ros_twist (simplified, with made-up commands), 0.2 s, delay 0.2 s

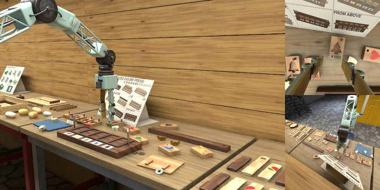R 1019 153 910, 0 0 -100, -12 -99 0, 70. Base. Camera -4 -1063 1306, 73 66 -17, 67 -74 -1

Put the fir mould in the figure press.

twist: {linear: {x: 0.103, y: -0.035, z: -0.012}, angular: {x: 0.00, y: 0.00, z: 0.00}}
gripper: {position: 0.070}
cmd_vel: {linear: {x: 0.000, y: 0.000}, angular: {z: 0.00}}
